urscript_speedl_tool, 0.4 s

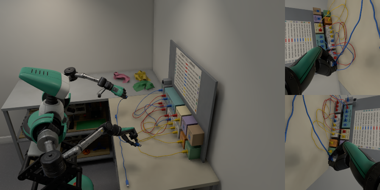R -47 928 1083, 64 70 -32, 45 0 89, 2, tips 15 36 124, 16 60 125, 7 45 63, -10 43 56, -22 42 51. L -150 923 1636, 48 70 53, -74 0 67, 3, tips 15 -34 124, 17 -58 126, 7 -45 63, -10 -43 56, -22 -41 51. Base. Camera 1091, 0 48 88, 100 1 0

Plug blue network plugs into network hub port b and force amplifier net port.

speedl(in_tool([-0.037, 0.078, -0.067, -0.52, 0.00, -0.51]), a=5) # right
rq_move(255) # right
set_thumb([0.000, 0.000, 0.000]) # right
set_index([0.000, 0.000, 0.000]) # right
set_middle([0.000, 0.000, 0.000]) # right
set_ring([0.000, 0.000, 0.000]) # right
set_little([0.000, 0.000, 0.000]) # right
speedl(in_tool([-0.027, -0.091, -0.068, 0.49, -0.01, 0.50]), a=5) # left
rq_move(255) # left
set_thumb([0.000, 0.000, 0.000]) # left
set_index([0.000, 0.000, 0.000]) # left
set_middle([0.000, 0.000, 0.000]) # left
set_ring([0.000, 0.000, 0.000]) # left
set_little([0.000, 0.000, 0.000]) # left
set_base([0.000, 0.000, 0.000])
